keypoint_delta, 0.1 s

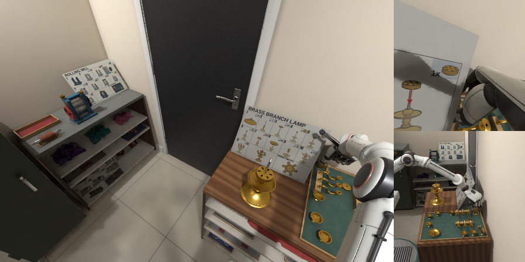R 700 738 587, -9 99 15, 87 1 49, 22, tips 21 36 177, 21 97 178, 9 61 106, -14 57 94, -30 56 85. Base. Camera 1591, 0 67 75, 100 0 0

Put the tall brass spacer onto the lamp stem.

R500510500504500502496499498t500504500i500497500m500500500r500500500l500500500 B500500500
